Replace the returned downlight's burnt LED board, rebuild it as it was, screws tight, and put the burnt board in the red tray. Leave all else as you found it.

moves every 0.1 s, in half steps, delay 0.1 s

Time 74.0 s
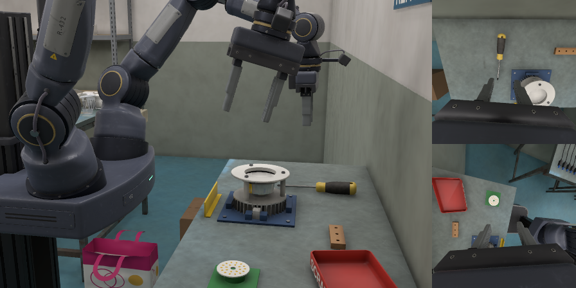C513 R511527437470595500405470499056e448460441 L557554534504600499473500404044e486468568

R538474590506596520500 L533590515499502497500
R538472590509594518500 L513568506
R540472589512594517500 L503546503
R542470590516594514500 L498532499
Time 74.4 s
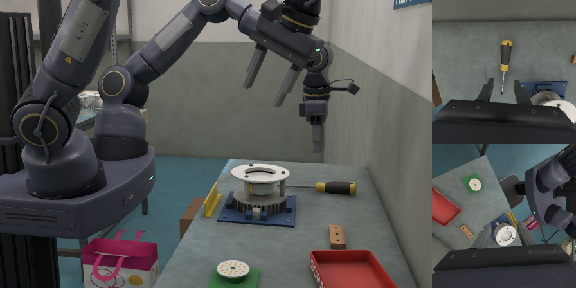C513 R519522456466590528430456556056e460465446 L563571536505600498471500404044e495476567

R544474582517588510500 L498524499
R537478568515574507500 L498512499
R527484548512554503500
R513490524506528501500
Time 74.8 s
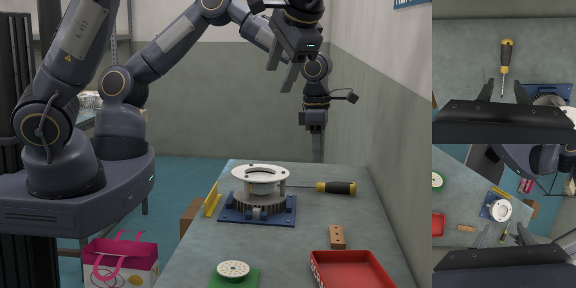C513 R528517472484583554477444580056e459464448 L563575536506600498471500404044e497478567

R505496509
R499498502500502500500
hold
hold
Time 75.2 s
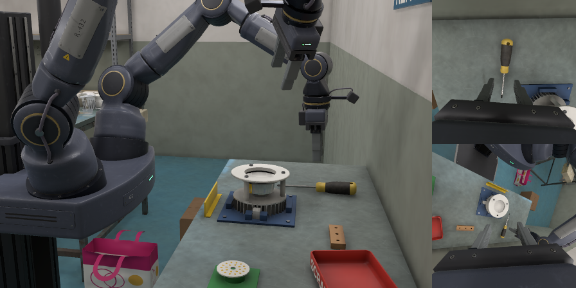C513 R529516473486582556481443580056e459463448 L563575536506600498471500404044e497478567

R498500499
hold
hold
L497498501
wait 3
L501528498
R497498501 L503560497500502500500
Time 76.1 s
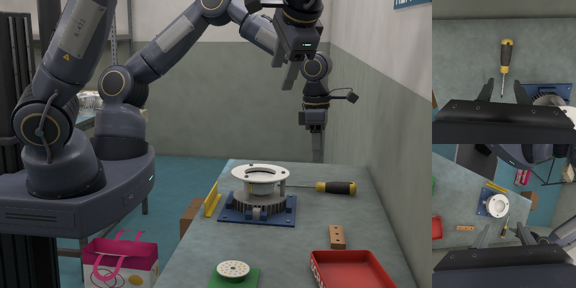C513 R529516473487582556481443580056e459463448 L563575536506600498471500404044e497478567

L503584497
L503584497
L501568498
L502544501
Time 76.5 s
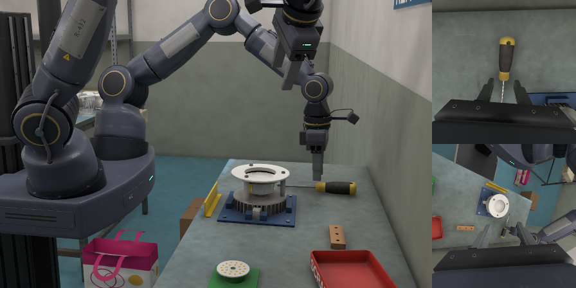C513 R529516473487582556481443580056e458463448 L564590536505600498470500404044e503486564

L500522500
hold
hold
L497496501500500500460
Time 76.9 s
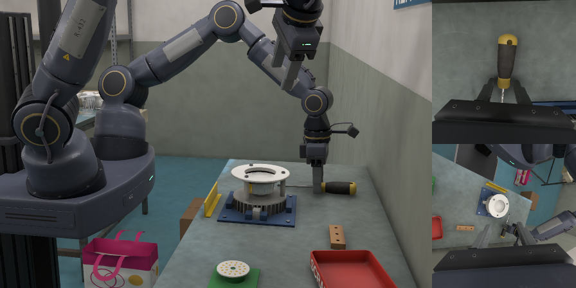C513 R529516473487582556481443580056e458463448 L564596535505600498470500404044e505489563

L499498502500500500460
L499498502500500500460
hold
L498498499500500500462
hold
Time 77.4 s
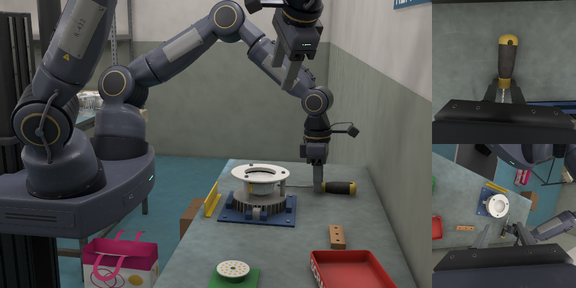C513 R529516473487582556481443580056e458463448 L564596536505600498470500404027e505489563

L498494499
L497476501
L497458501
L498450499
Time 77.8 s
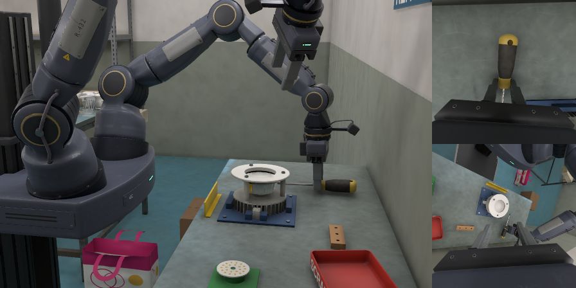C513 R529516473487582556481443580056e458463448 L564593536505600498470500404026e505488563

L497456501
L500470500
hold
L498496499
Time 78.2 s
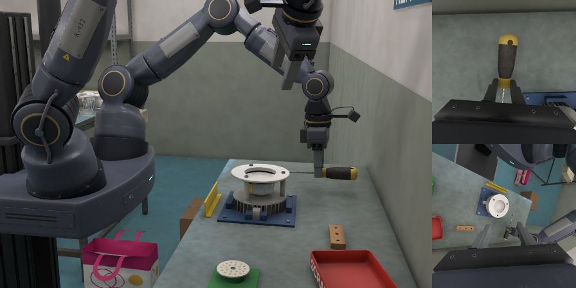C513 R529516473487582556481443580056e458463448 L564586536505600498470500404026e502484565

hold
L497494501
L497474501
L498448499
L494418493498504495500
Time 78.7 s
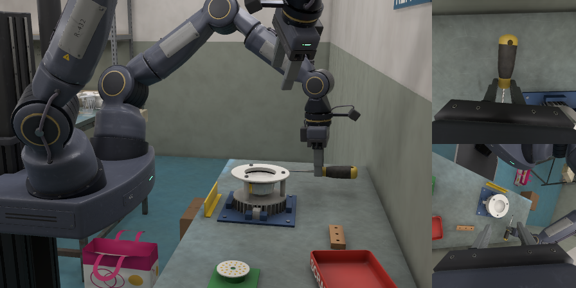C513 R529516473487582556481443580056e458463448 L564585536505600498470500404026e501483565

L488402488497510488500
L475398473496518476500
L465404457494528466500
L453422439491538456500
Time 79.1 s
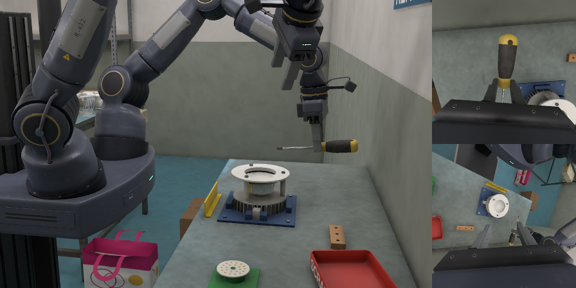C513 R529516473487582556481443580056e458463448 L562566533514599496464501407026e492472568

L443438427486544449500
L433454416481548451500
L429464414477550459500
L425470410470554469500
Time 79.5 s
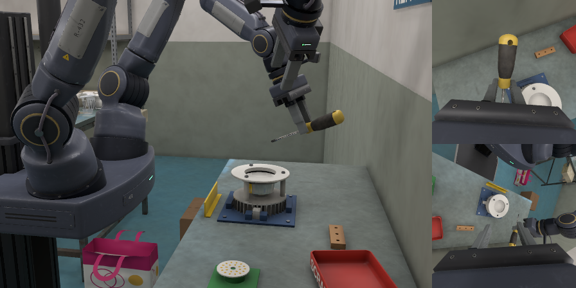C513 R529516473487582556481443580056e459464448 L549552516544586475436510424026e471458574

L422470411466556478500
L431472424468552488500
L442476436469548495500
L447478443470546499500e563564584
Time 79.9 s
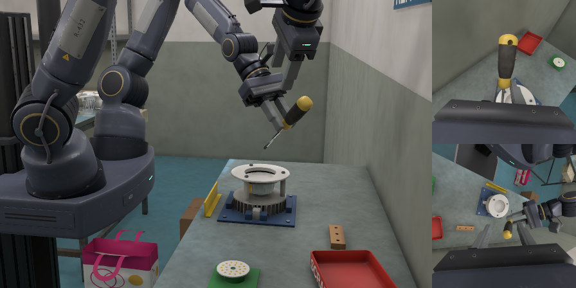C513 R529516473487582556481443580056e459464448 L536547500541572444415508448026e472460584

L454478452473542501500e566576577
L461480460477536503500e563578564
L479486479484520501500e542556542
L493494492493508501500
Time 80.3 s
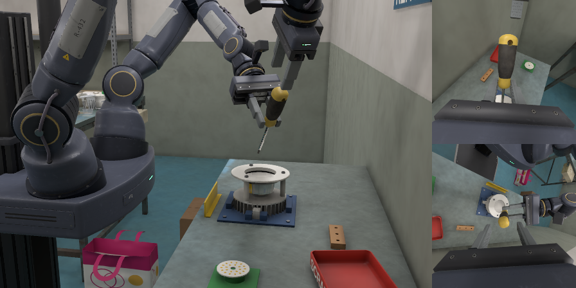C513 R529516473487582556481443580056e459464448 L526543490521560423403501474026e484474599

hold
hold
R492524516503500499500
R488552536503502499500
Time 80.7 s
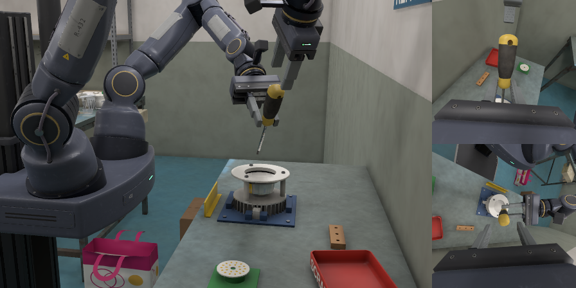C513 R529516473487582556481443580056e458463448 L525543489518557420403500478026e486477601

R484572550
R485572552
R489558543
R491538529
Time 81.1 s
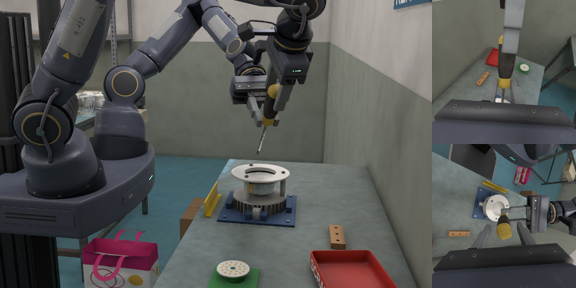C513 R527529482487581557482442579056e458462450 L525543489518557420403500478026e486477601

R494516513
R497504503
L497498501
R498498499502500501460
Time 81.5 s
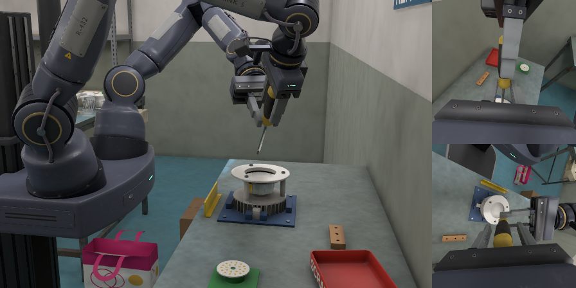C513 R526535486487581557482442579056e458462451 L525543489518557420403500478026e486477601

R498498499502500501460
R498500499500500500460
R497500501498500499460
R497498501500500500465
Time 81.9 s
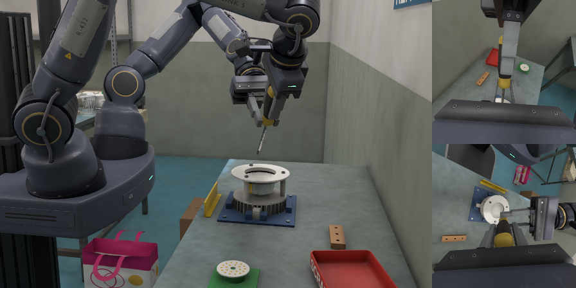C513 R526535486487581557482442579029e459463451 L525543489518557420403500478026e486477601

hold
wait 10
R496498500
R496496500
hold
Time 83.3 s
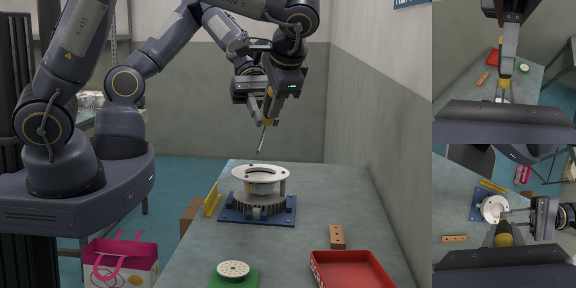C513 R526535486487581557482442579029e458463451 L525543489518557420403500478026e486477601

hold
hold
L500500500500498500526
hold
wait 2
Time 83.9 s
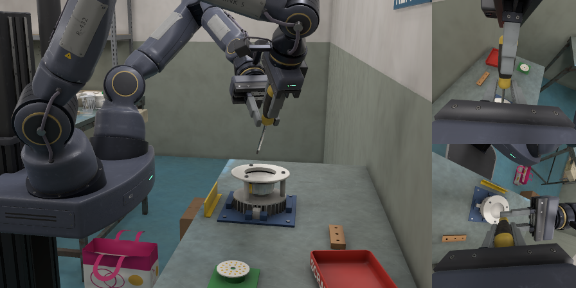C513 R526534486487581557482442579029e458463451 L525543489519557420403500477036e486477601

hold
hold
L494498513
L488496536
R499496511495492497500 L482498567500502500500
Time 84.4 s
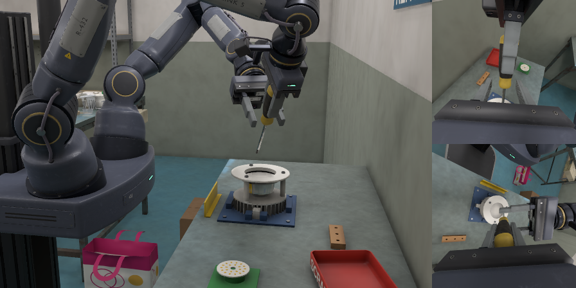C513 R526534486487581557482441579029e458463451 L525543490519557420403500477052e486476602

R505490533483478494500 L476504590500506500500
R507484561472460489500 L475516603500508500500
R502482580464446483500 L474528605500510500500
R491484591460438477500 L473534602500512500500
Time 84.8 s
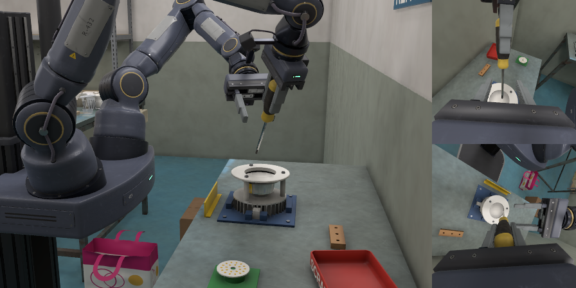C513 R527533492482587546468451581029e461463456 L521544506517557420402500480052e477481618

R478486596459432470500e491492577 L474536600500514500500
R470492585465436466500 L477532584500514500500
R464496567473444468500 L481526566500510500500
R469502543482460476500 L489516539500506500500
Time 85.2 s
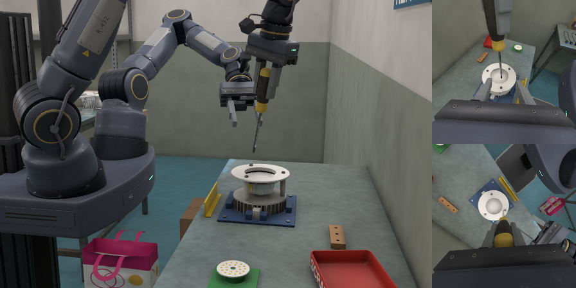C513 R523531511488599511426484566029e459461472 L516551527509557418401500489052e466493634

R476512524490474484500 L493506515
R486516511495486491500 L499502502
hold
hold
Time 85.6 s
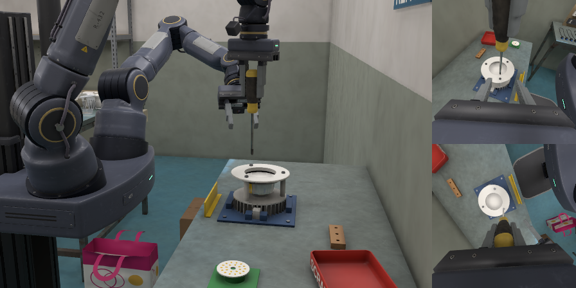C513 R519533518500600500413500549029e454458476 L515553532507557418400500491052e463497637

R498498499
hold
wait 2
R497498497 L497498497
hold
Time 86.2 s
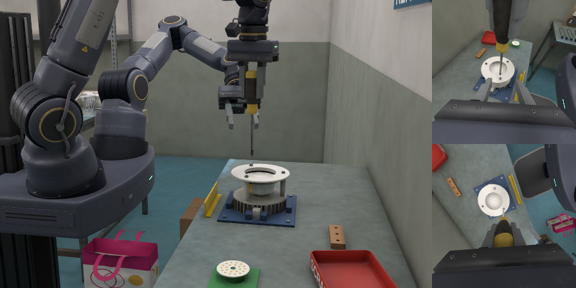C513 R519533518500600500413500549029e454459476 L515553532507557418400500491052e463497637

hold
hold
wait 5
R498516499500510500500
R498532499499520502500
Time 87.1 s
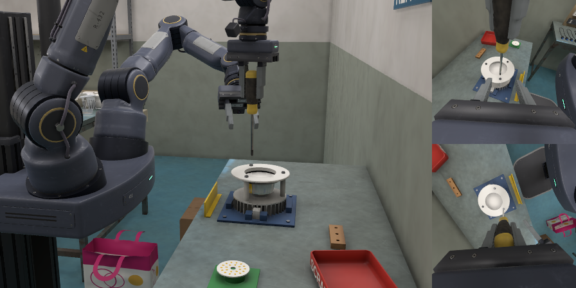C513 R519533518500600500413500549029e454458476 L515553532507557418400500491052e463496637

R498532499499516502500
R498520499500498500500
R496510498500454500500
R497504497500412500500
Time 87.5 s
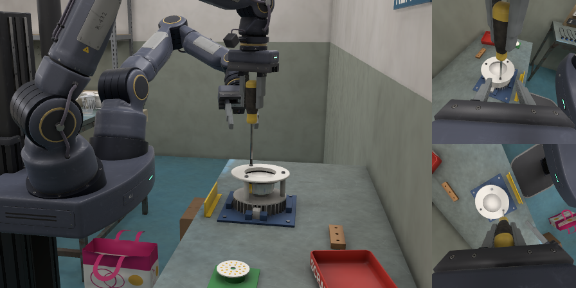C513 R519539518499600500415499553029e455459477 L515553532507557418400500491052e463496637

R497504497500386500500
R497502497500382500500
R499502497498382499500
R499502497498382499500
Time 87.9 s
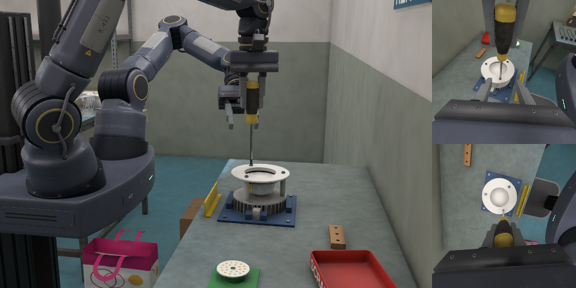C513 R519539518499600499403499476029e458460473 L515553532507557418400500491052e463496637

R499502497498382499500
R499502497500382500500e520512472
R499502497500382500500
R499502497500382500500
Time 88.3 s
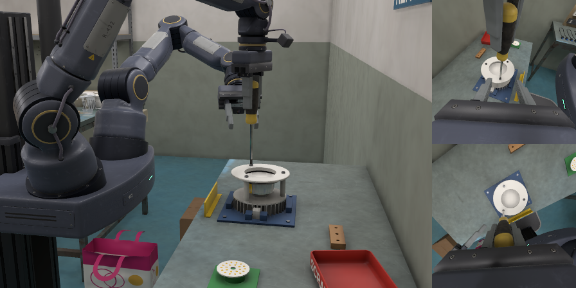C513 R519539518500600498462498408029e462463467 L515553532507557418400500491052e463496637

R499502497501382498500
R499502497501382498500
R500502500501380498500
R500502500498380499500
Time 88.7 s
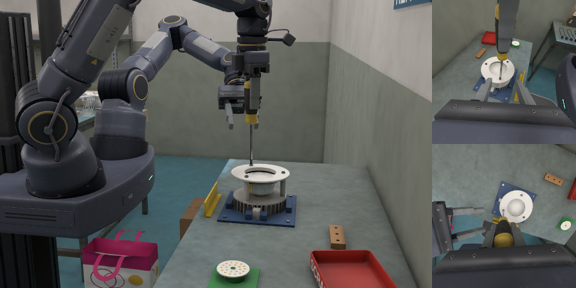C513 R519539518501600499533499406029e464464464 L515553532507557418400500491052e463496637

R500502500500380500500
R498502499501380498500e520520472
R498502499501382498500
R498502499501382498500
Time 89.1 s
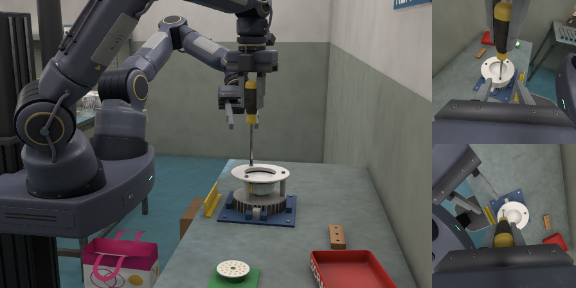C513 R519539518502600499593498462029e468468459 L515553532507557418400500491052e463497637

R498502499500382500500
R498502499500380500500
R498502499500382500500
R498502499502380501500e525528479
